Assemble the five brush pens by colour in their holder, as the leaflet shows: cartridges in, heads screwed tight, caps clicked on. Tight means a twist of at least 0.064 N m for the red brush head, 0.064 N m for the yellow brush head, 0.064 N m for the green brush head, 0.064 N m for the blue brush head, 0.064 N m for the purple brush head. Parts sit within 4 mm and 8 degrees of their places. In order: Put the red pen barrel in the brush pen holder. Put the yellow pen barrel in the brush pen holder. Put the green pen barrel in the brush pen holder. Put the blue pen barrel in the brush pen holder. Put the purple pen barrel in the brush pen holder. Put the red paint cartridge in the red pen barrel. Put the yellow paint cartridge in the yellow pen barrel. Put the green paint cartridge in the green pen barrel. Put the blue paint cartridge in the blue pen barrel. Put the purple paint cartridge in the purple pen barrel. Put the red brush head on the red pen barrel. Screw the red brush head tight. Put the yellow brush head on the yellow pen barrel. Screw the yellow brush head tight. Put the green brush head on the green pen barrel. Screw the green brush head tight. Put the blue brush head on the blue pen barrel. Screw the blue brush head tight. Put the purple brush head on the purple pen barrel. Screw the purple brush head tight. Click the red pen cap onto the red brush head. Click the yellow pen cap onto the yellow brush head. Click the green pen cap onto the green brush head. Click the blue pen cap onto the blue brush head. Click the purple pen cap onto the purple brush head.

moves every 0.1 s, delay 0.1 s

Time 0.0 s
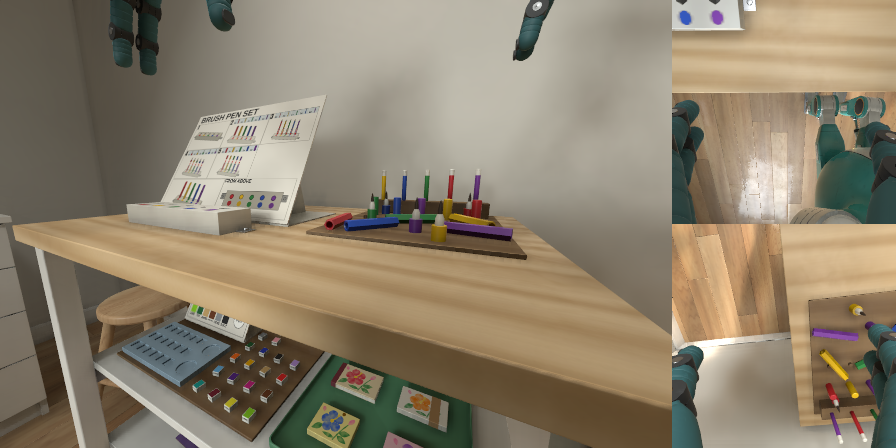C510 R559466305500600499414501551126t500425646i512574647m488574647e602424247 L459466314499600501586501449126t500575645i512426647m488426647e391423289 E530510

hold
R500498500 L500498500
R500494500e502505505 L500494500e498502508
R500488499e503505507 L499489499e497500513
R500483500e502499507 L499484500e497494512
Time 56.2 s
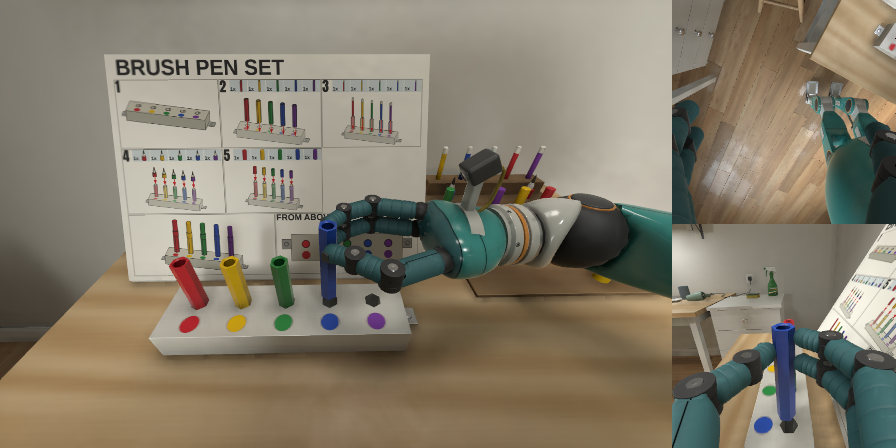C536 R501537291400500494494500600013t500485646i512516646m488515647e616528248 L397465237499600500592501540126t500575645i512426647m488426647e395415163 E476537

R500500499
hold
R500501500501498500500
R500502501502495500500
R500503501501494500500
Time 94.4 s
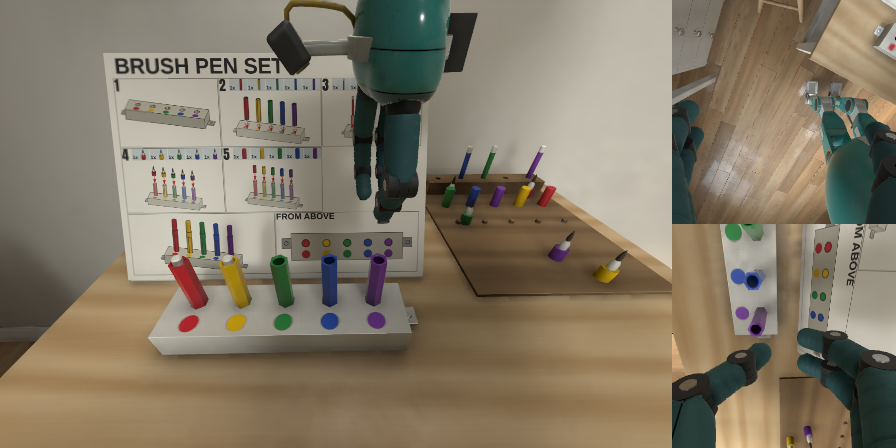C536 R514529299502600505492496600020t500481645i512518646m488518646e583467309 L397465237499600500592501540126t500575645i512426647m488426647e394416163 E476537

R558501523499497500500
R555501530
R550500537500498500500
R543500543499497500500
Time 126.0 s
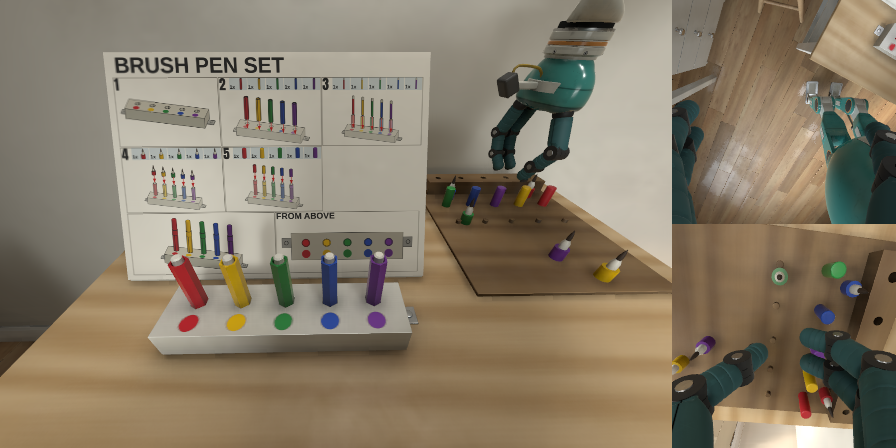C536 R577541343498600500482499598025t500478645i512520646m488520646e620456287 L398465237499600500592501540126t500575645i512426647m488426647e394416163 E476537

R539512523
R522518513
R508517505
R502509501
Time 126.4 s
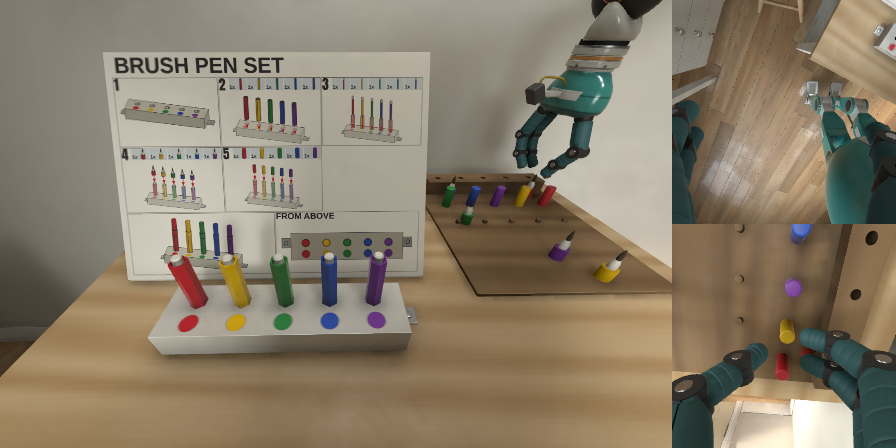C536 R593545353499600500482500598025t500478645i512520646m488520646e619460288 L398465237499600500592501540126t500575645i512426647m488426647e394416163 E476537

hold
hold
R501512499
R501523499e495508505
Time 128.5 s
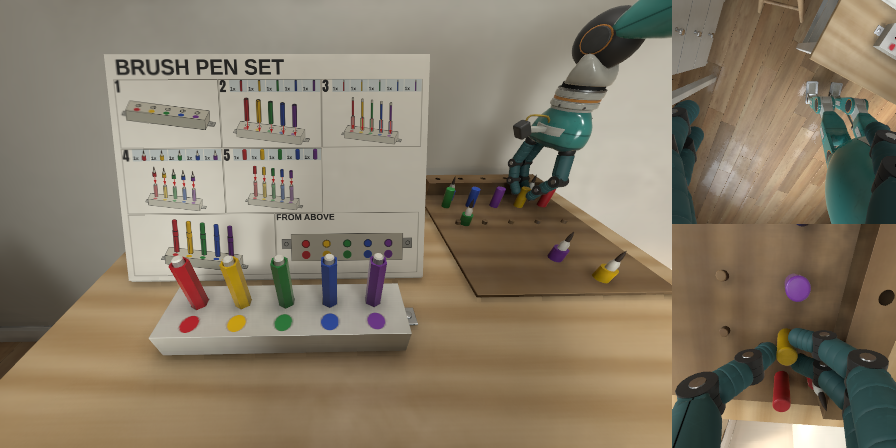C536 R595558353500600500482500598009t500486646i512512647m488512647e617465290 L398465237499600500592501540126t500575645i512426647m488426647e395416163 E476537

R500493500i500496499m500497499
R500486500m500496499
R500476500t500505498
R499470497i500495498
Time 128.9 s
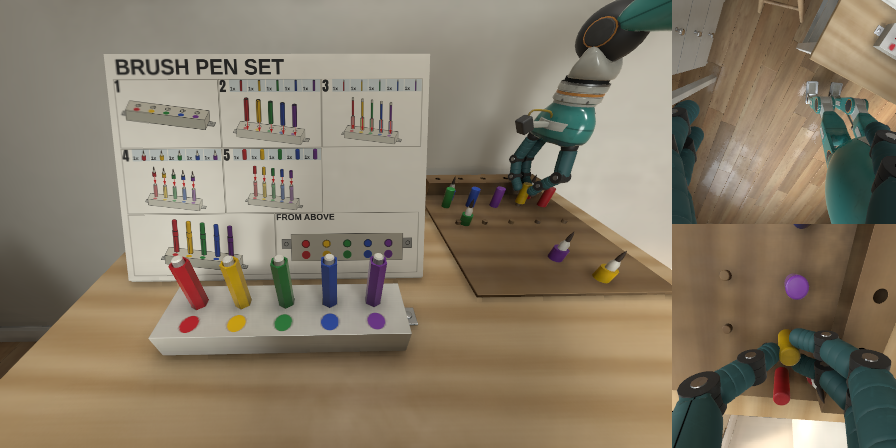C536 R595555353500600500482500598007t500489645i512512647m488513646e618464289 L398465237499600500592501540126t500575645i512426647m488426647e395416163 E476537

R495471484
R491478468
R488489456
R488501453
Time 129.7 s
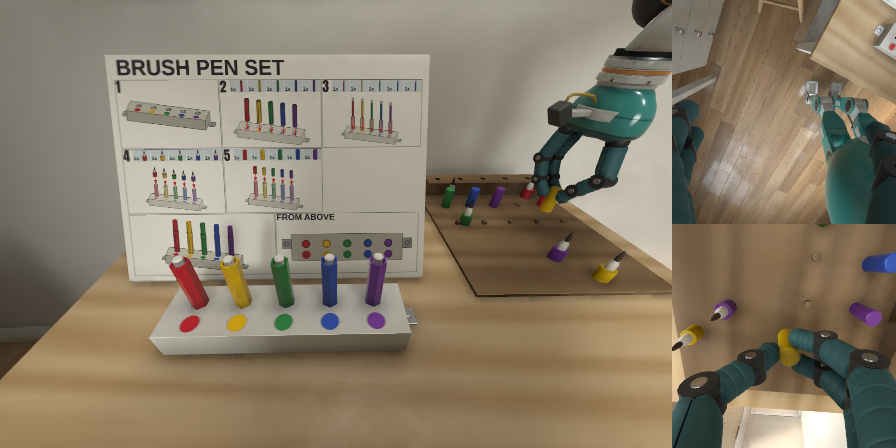C536 R589549332500600501482499598006t500489645i512512646m488513646e627453279 L398465237499600500592501540126t500575645i512426647m488426647e395416163 E476537

R500519500
R500513500
R500507500
hold
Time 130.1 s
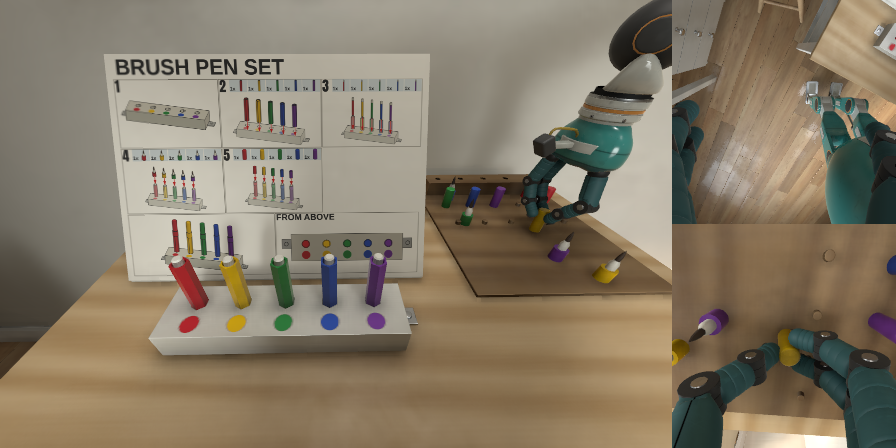C536 R589557331500600500482500598006t500489645i512512646m488513646e625458281 L398465237499600500592501540126t500575645i512426647m488426647e395416163 E476537

hold
hold
Rt500502499i500498499m500498499
Rt500499500i500499500m500499500
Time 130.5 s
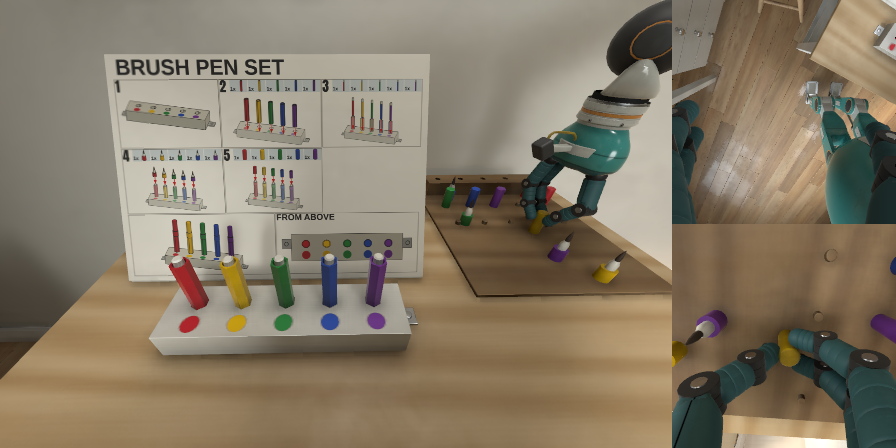C536 R588558331500600500482500598006t500489645i512512646m488513646e625458281 L398465237499600500592501540126t500575645i512426647m488426647e395416163 E476537

Rt500499500i500502500m500502500
Rt500498500i500503500m500503500
Rt500497500i500504500m500505500
Rt500493500i500507500m500507500
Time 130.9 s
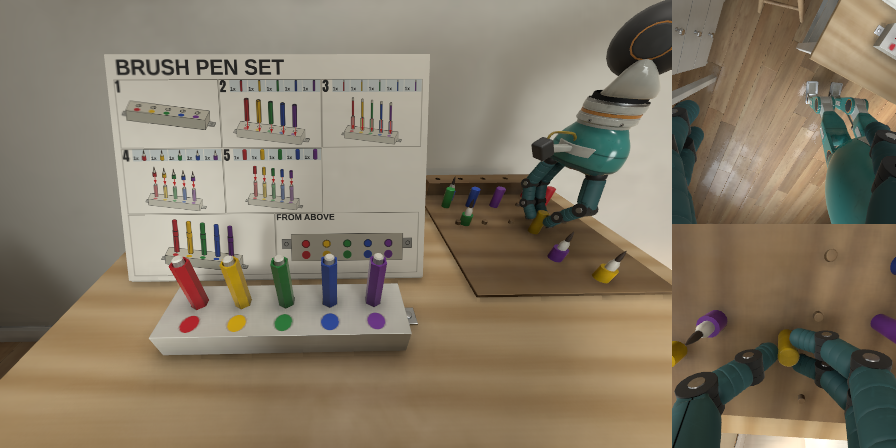C536 R588558331500600500482500598010t500487645i512513646m488514646e625458281 L398465237499600500592501540126t500575645i512426647m488426647e395416163 E476537

Rm500505500
Rt500495500
hold
hold
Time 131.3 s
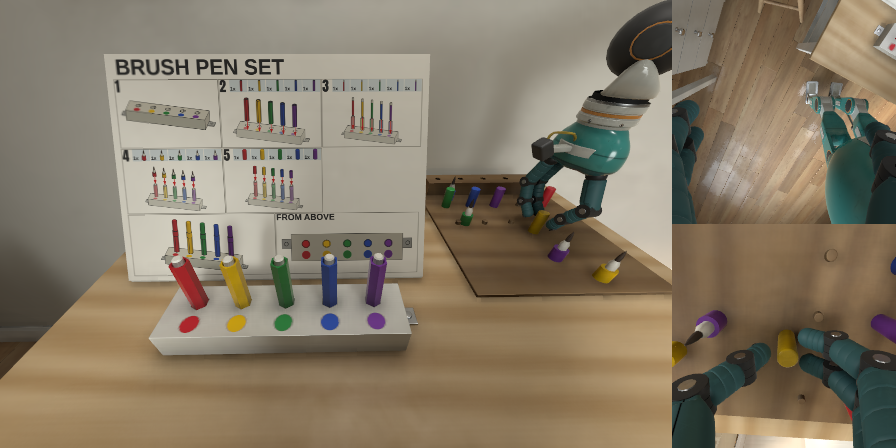C536 R588558331500600500482500598023t500480645i512520646m488520646e625458281 L398465237499600500592501540126t500575645i512426647m488426647e395416163 E476537

R500494500
R500483500
R501474502500497500500
R502470506500493500500
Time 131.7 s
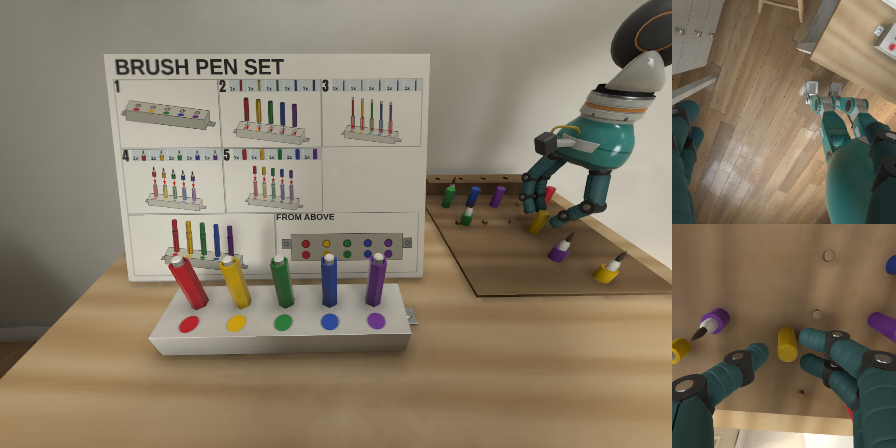C536 R588556331500600500482500598024t500479645i512520646m488520646e626456280 L398465237499600500592501540126t500575645i512426647m488426647e395416163 E476537

R502475513500484500500
R504486521500474500500e494498507
R505495527500468500500
R506497529500466499500
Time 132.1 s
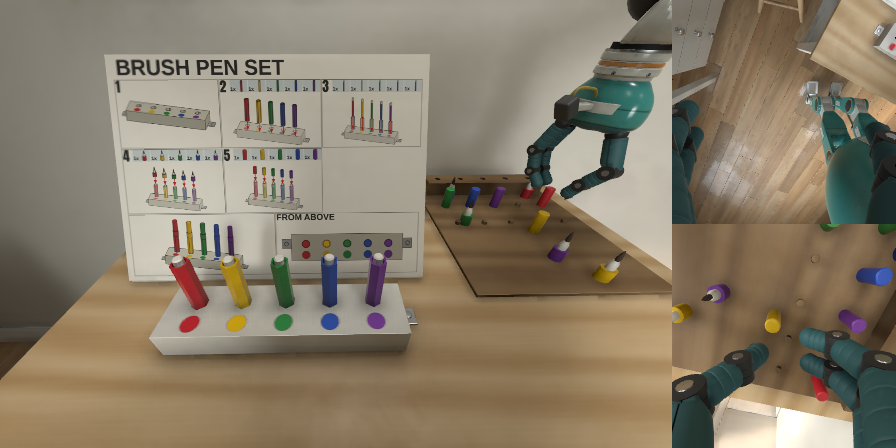C536 R590545337500600500460500592024t500479645i512520646m488520646e626453280 L398465237499600500592501540126t500575645i512426647m488426647e395416163 E476537

R507498526500465499500
R509497524500465500500
R510498522500465500500
R512498520501465499500
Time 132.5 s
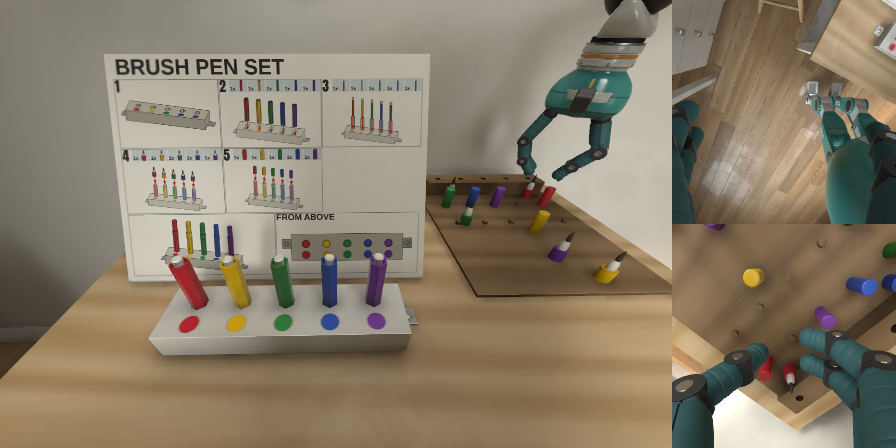C536 R593544348499600500420500560024t500479645i512520646m488520646e622457285 L398465237499600500592501540126t500575645i512426647m488426647e395416163 E476537

R513499517501465499500
R515498516501465500500
R515499514500465500500
R516502513500465499500
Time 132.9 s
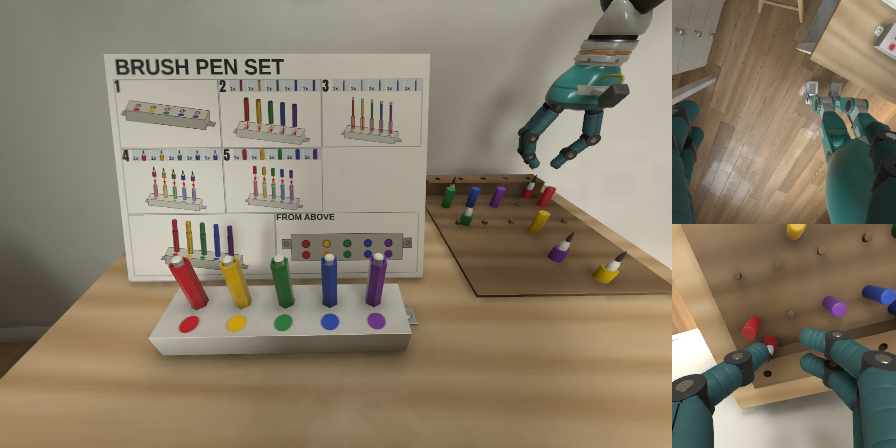C536 R598543356499600500401499513024t500479645i512520646m488520646e619460288 L398465237499600500592501540126t500575645i512426647m488426647e395416163 E476537

R513509511501472499500e494506506
R508516506501484499500
R503516503500493500500
R501508501500498500500
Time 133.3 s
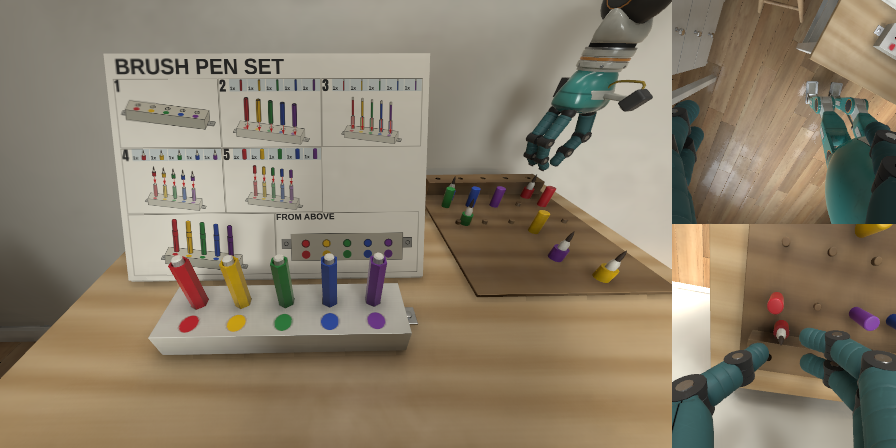C536 R604545360500600500403500475024t500479645i512520646m488520646e617464291 L398465237499600500592501540126t500575645i512426647m488426647e395416163 E476537

hold
hold
R500510500
R501521500
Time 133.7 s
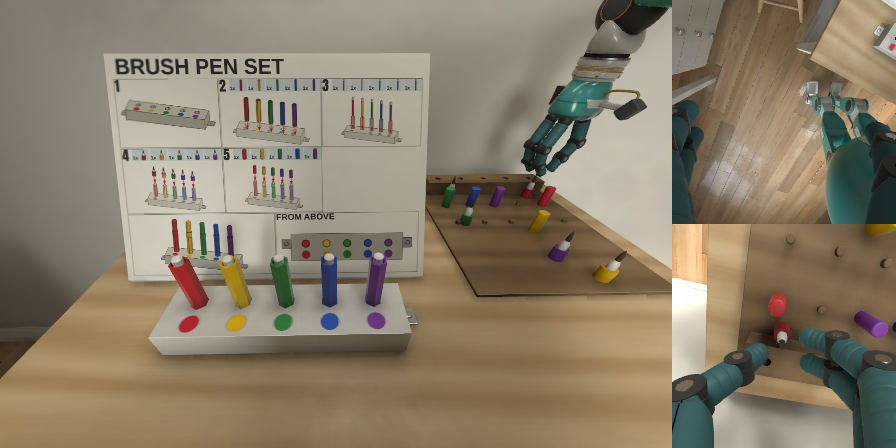C536 R604548360500600500404500472024t500479645i512520646m488520646e616465291 L398465237499600500592501540126t500575645i512426647m488426647e395416163 E476537

R501525499
R500522500
R500516500
R500511500
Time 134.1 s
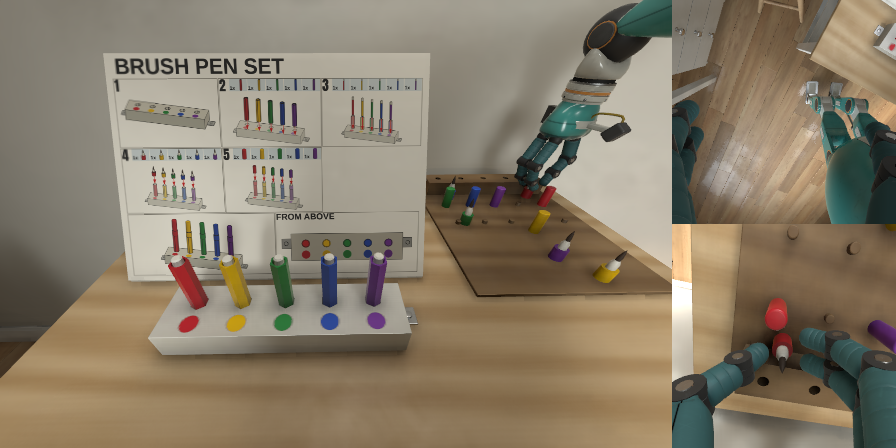C536 R604557360500600500404500472024t500479645i512520646m488520646e615470292 L398465237499600500592501540126t500575645i512426647m488426647e395416163 E476537

R500505500
hold
hold
Rt500503500i500497500m500497500
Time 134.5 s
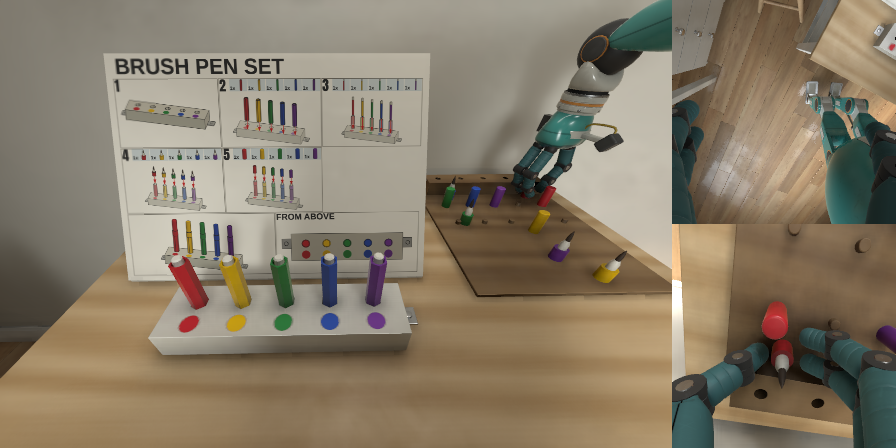C536 R604560360500600500404500472024t500479645i512520646m488520646e614471293 L398465237499600500592501540126t500575645i512426647m488426647e395416163 E476537

R501501500t500504500i500496500m500496500
Rt500504500i500496500
Rt500504500i500496500m500496500
Rt500504500i500496500m500496500
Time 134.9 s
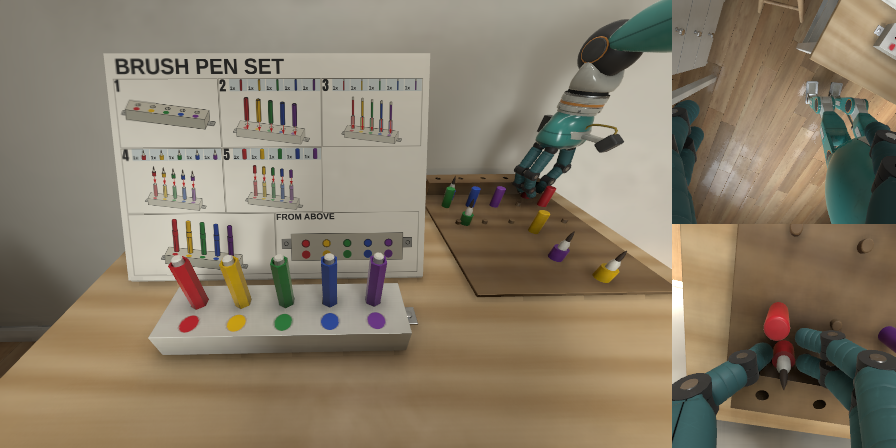C536 R604561360500600500404500472017t500483645i512516646m488517646e614472293 L398465237499600500592501540126t500575645i512426647m488426647e395416163 E476537

Rt500504500i500496500m500496500
Rt500499500i500496500m500501500
Ri500496500
Ri500496500
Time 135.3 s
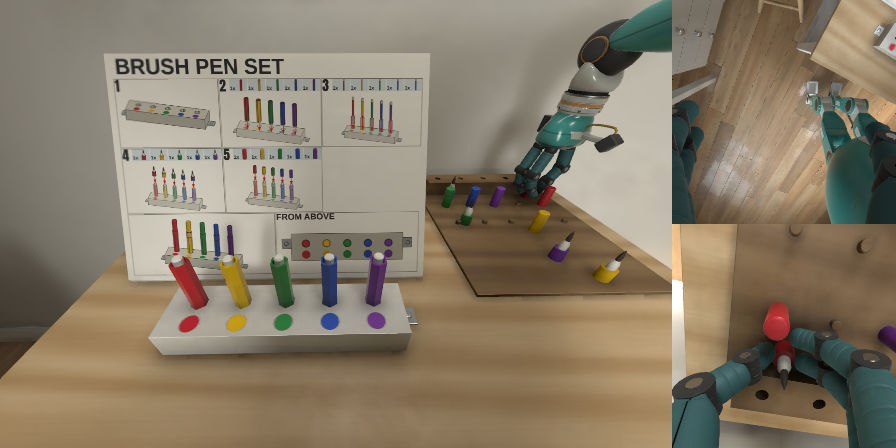C536 R604561360500600500404500472013t500484646i512512646m488516647e614472293 L398465237499600500592501540126t500575645i512426647m488426647e395416163 E476537

Ri500496500
Ri500496500
Ri500496500
Rt500503499i500499499m500498499
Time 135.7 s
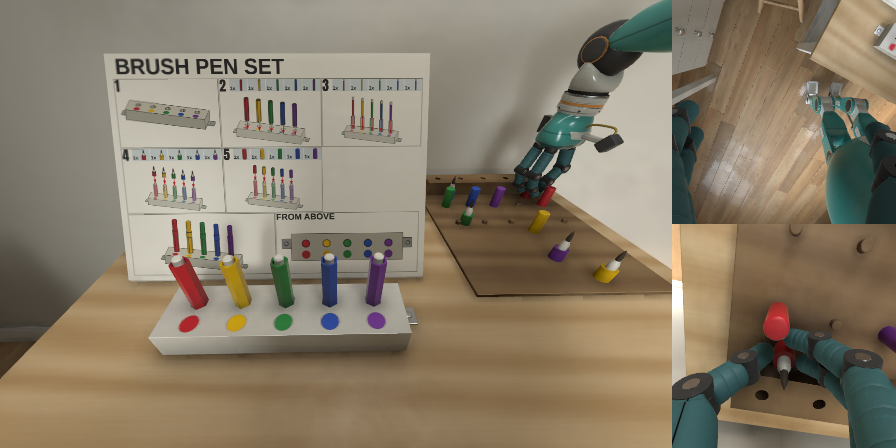C536 R604561360500600500404500472012t500483645i512507646m488517647e614472293 L398465237499600500592501540126t500575645i512426647m488426647e395416163 E476537

Rt500509497i500495498m500493498
Rt500504500i500498500m500496500
Rt500502500i500499500m500498500
Rt500506497i500496498m500492497
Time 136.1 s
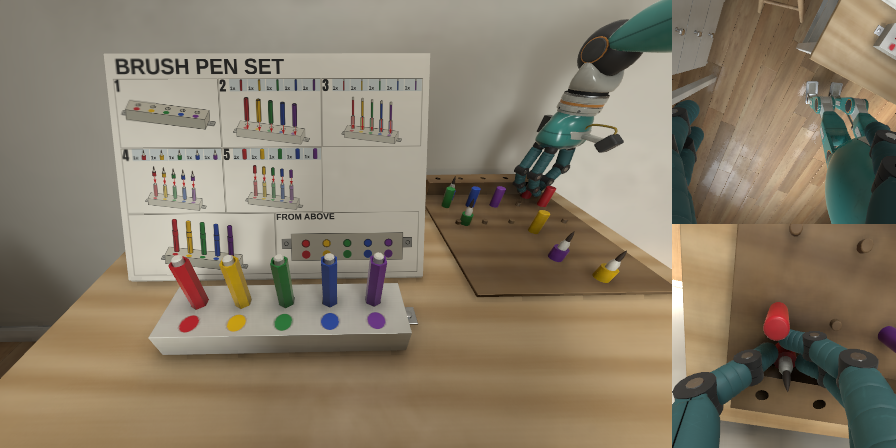C536 R604561360500600500404500472007t500486645i512504646m488516647e614472293 L398465237499600500592501540126t500575645i512426647m488426647e395416163 E476537

Rt500513494i500491496m500488495
Rt500513494i500492496m500488495
Rt500512495i500494498m500486495
Rt500509496i500497499m500487495
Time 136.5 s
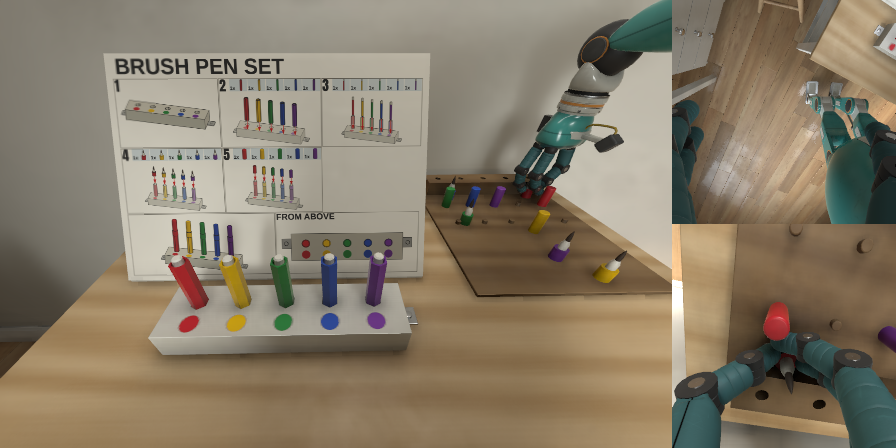C536 R604561360500600500404500472002t500489644i512498643m488516647e614472293 L398465237499600500592501540126t500575645i512426647m488426647e395416163 E476537

Rt500504499i500501501m500490497
Rt500502499i500503501m500492497
hold
hold
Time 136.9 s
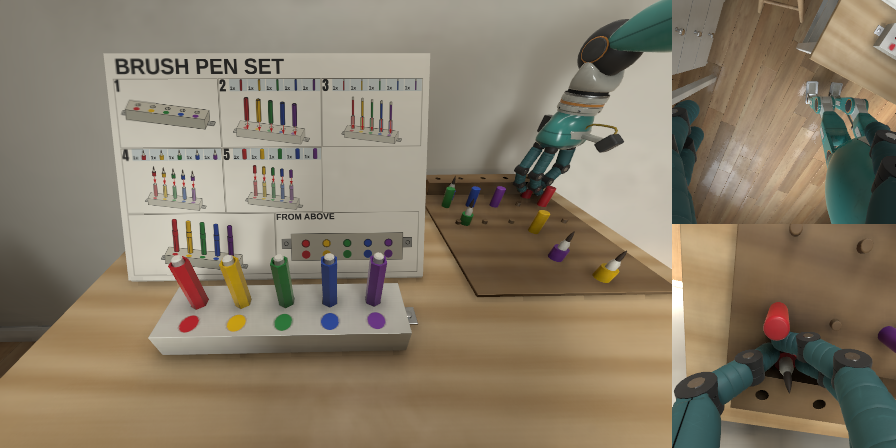C536 R604561360500600500404500472004t500487645i512499644m488516646e614472293 L398465237499600500592501540126t500575645i512426647m488426647e395416163 E476537

Rt500505499
hold
hold
R500499500
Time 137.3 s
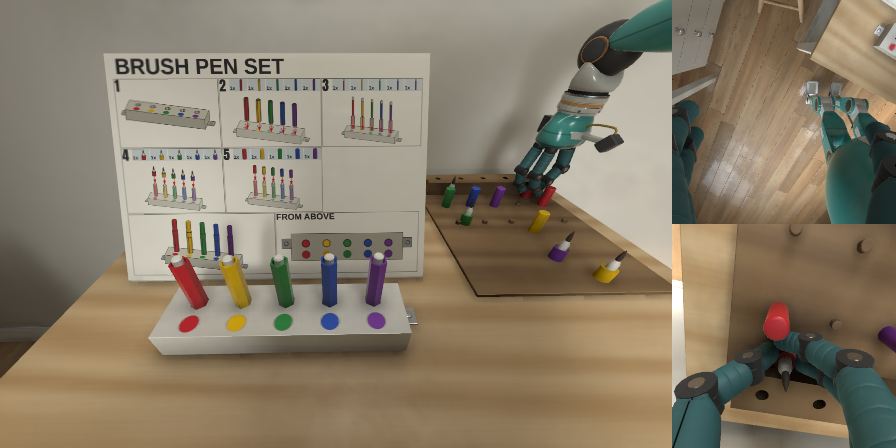C536 R604561360500600500404500472004t500487645i512501644m488516646e614472293 L398465237499600500592501540126t500575645i512426647m488426647e395416163 E476537

R500492500
R499483499500499500500
R493470496500495500500
R484462490500490500500
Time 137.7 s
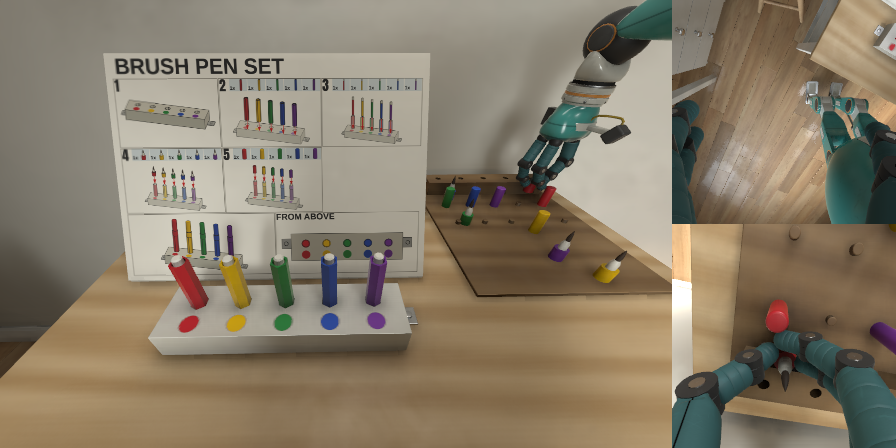C536 R604556360500600500404500471004t500487645i512501644m488516646e615470292 L398465237499600500592501540126t500575645i512426647m488426647e395416163 E476537

R469465481500481500500
R454474472500473500500e508477491
R447481468500468500500t500506498i500498500m500492498
R445483466499467500500t500508497i500497499m500490497
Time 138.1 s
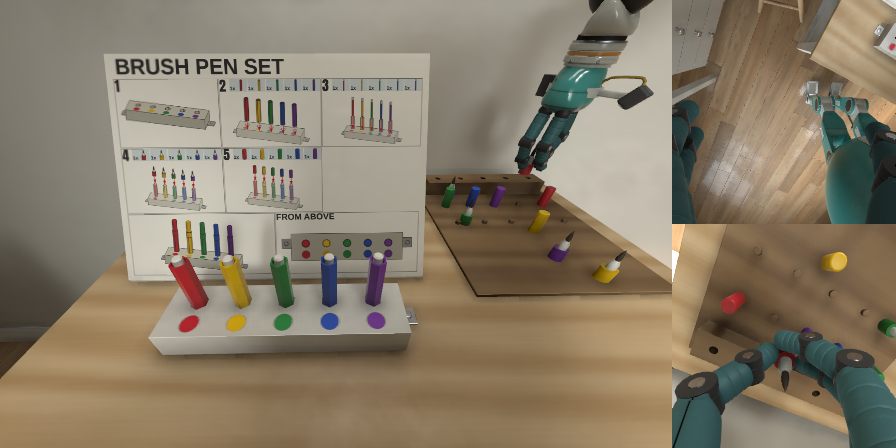C536 R589542351500600501418500442004t500487645i512501644m488516646e619460288 L398465237499600500592501540126t500575645i512426647m488426647e395416163 E476537

R446485463499468500500t500506498i500499500m500491498
R447485460499469500500t500507497i500499500m500490497
R450487457499471500500t500508496i500498499m500488496
R451488455500472501500t500507497i500499499m500490496
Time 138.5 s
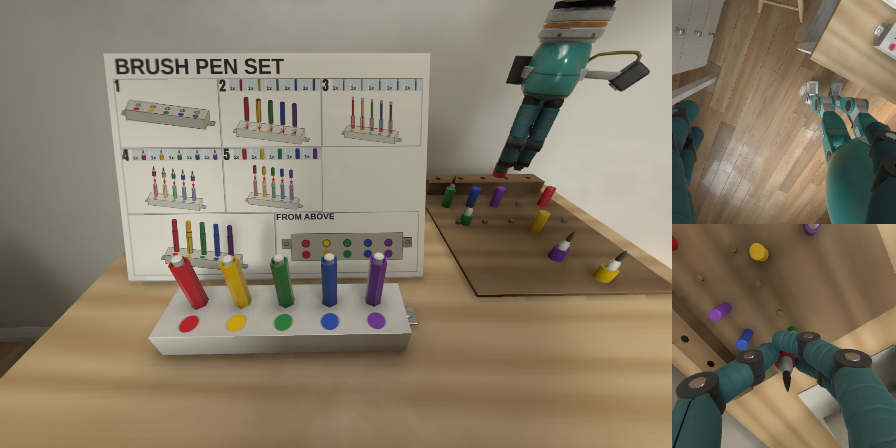C536 R566536335500600500454500411003t500488645i512499644m488516647e620456287 L398465237499600500592501540126t500575645i512426647m488426647e395416163 E476537

R453490453499473501500t500508497i500498499m500488496e490497509
R453491453499474500500t500506498i500499500m500489496
R449492457499473500500t500505498i500501500m500491496
R445493463500471500500t500504499i500501501m500491497
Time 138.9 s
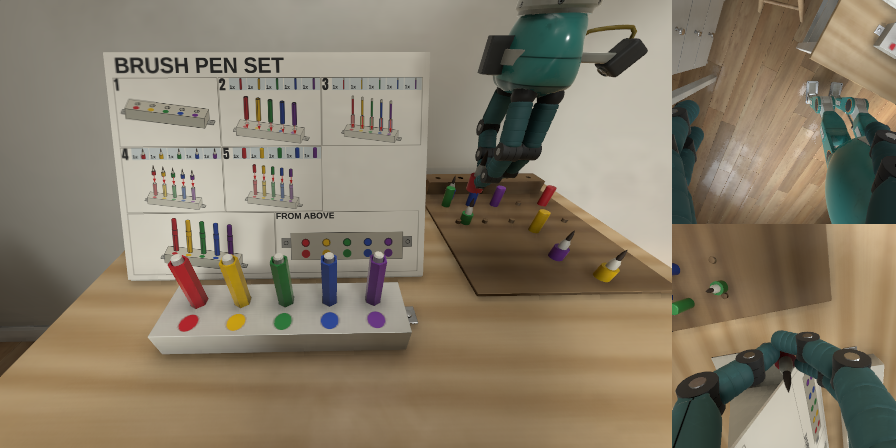C536 R545531315500600500492500400003t500488645i512499644m488516647e615455291 L397465237499600500592501540126t500575645i512426647m488426647e394416163 E476537

R440495471499468500500t500504498
R437497478499468500500m500492497e444512531
R435497483499467500500t500506498i500499500m500491497e438510527
R435498486500467500500e435509521
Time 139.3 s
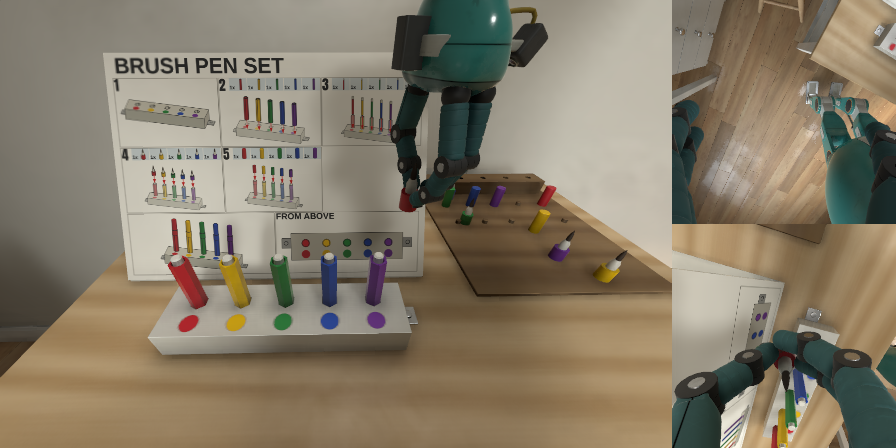C536 R522529304500600500533500406004t500487645i512500645m488516647e596461304 L398465237499600500592501540126t500575645i512426647m488426647e395416163 E476537

R434499487500467501500e433509516
R434498488500467501500e433506510
R434498487500466501500
R435498487501467501500t500507497i500499499m500490497
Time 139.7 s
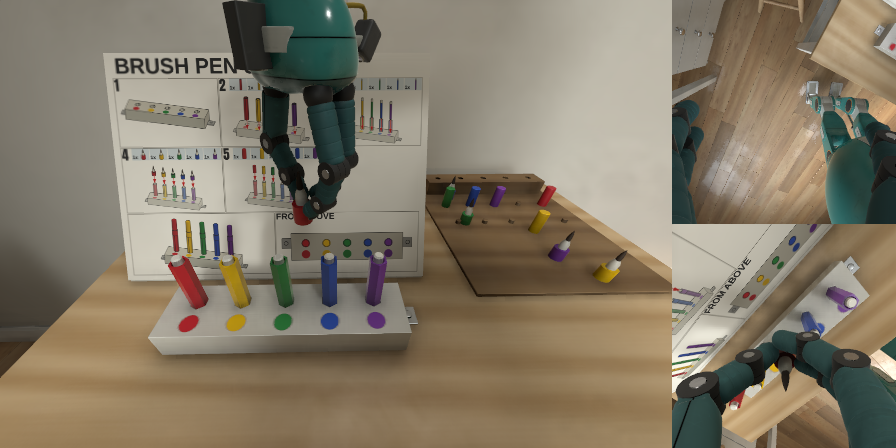C536 R494528299500600499574499433003t500487645i512499645m488516647e567464311 L398465237499600500592501540126t500575645i512426647m488426647e395416163 E476537

R436499488501467501500t500508496i500498498m500489496
R441501489500470501500t500510496i500497498m500488496
R460509492500479500500t500511495i500496498m500486495
R479516496501489501500t500512495i500495498m500485494
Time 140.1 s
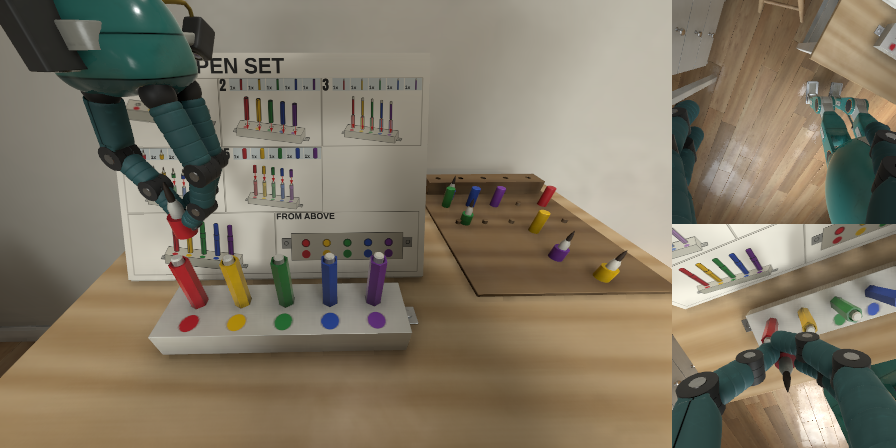C536 R464528293501600499598499479002t500488645i512498643m488516647e540466309 L397465237499600500592501540126t500575645i512426647m488426647e395416163 E476537

R493512499t500513494i500495497m500484493
R499504500500499501500t500508496i500499499m500487495
Rt500504499i500502501m500490497
hold
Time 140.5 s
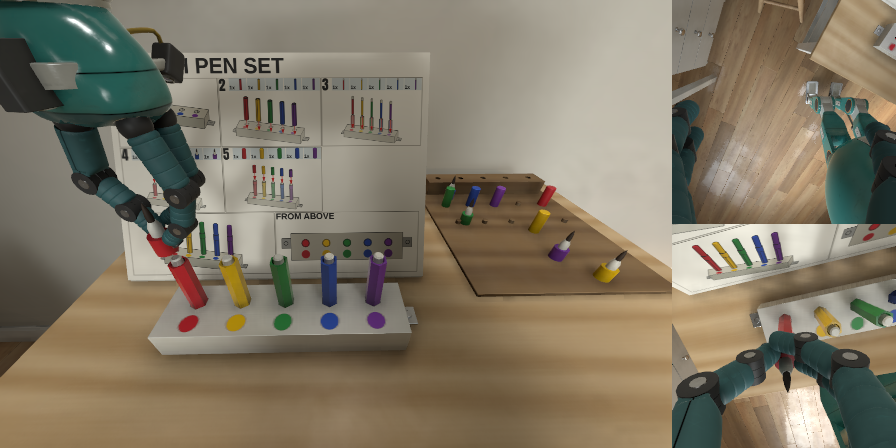C536 R461532293500600500599500485002t500488645i512497643m488515647e534468307 L398465237499600500592501540126t500575645i512426647m488426647e394416163 E476537

R500501501t500505498m500491497
R500502502499501499500
R500504502497500498500
R500506502497500498500
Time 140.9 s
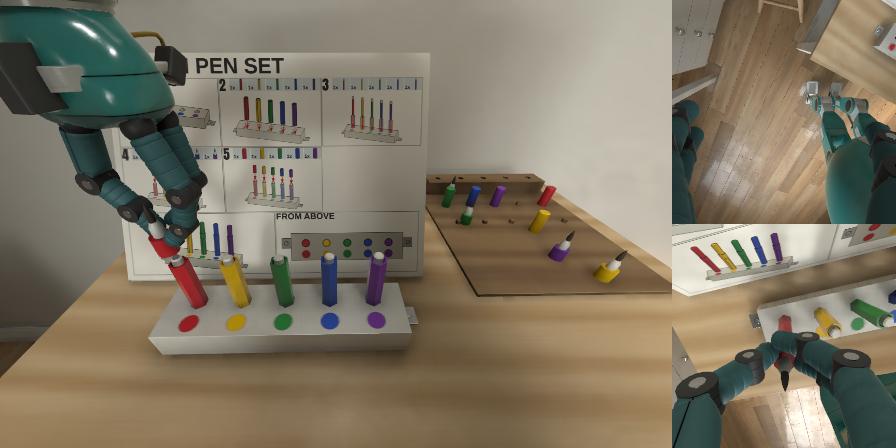C536 R461533293501600499599499485003t500487645i512499644m488515647e534469307 L398465237499600500592501540126t500575645i512426647m488426647e395416163 E476537

R500506502498500498500
R501507501
R501507500499503500500
R501505499500517500500
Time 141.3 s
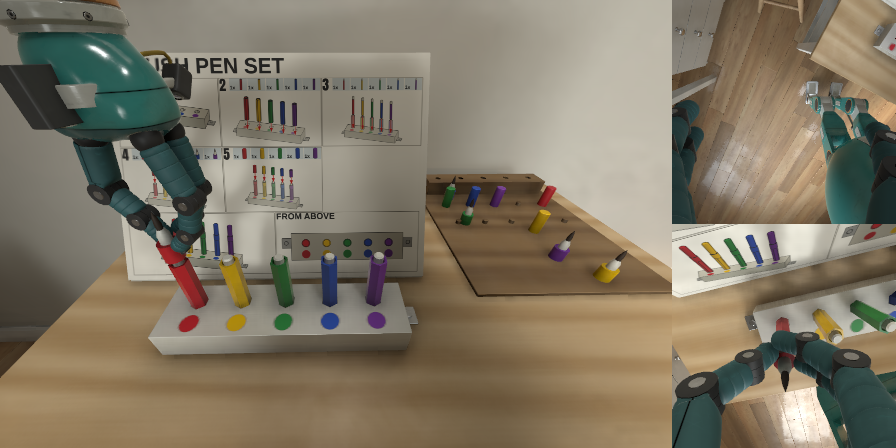C536 R462536294503600496599496485003t500487645i512499644m488515647e533470306 L398465237499600500592501540126t500575645i512426647m488426647e395416163 E476537

R503501499500534500500e505499501
R504501499500546500500t500507497i500499499m500490496
R504501498500552500500t500509497i500498499m500488496
R504502497500555500500t500510496i500497499m500487495
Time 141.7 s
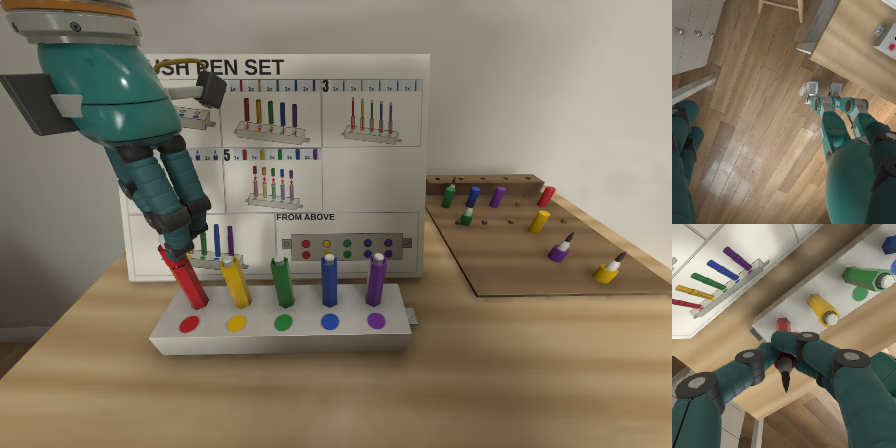C536 R463537293501600495578496437002t500487645i512498644m488515647e536471307 L398465237499600500592501540126t500575645i512426647m488426647e395416163 E476537

R503501496500556500500t500512495i500496498m500486494e506501503
R502501496500555500500t500513495i500495498m500485494e504500502
R501501495500555499500t500513494m500484493e502501501
R500501495500556499500
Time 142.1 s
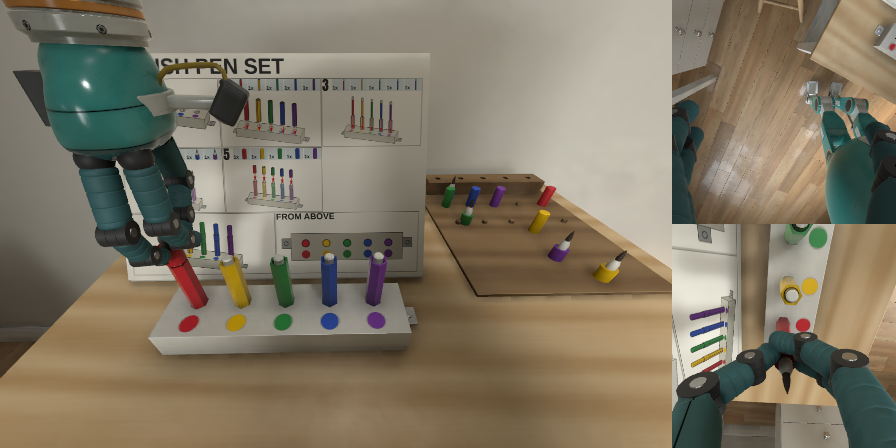C536 R464536292497600497508497400000t500489645i512497643m488515647e538472308 L397465237499600500592501540126t500575645i512426647m488426647e395416163 E476537

R499501495500556500500
R498501496500556500500
R497501496500555500500
R496501497500555500500
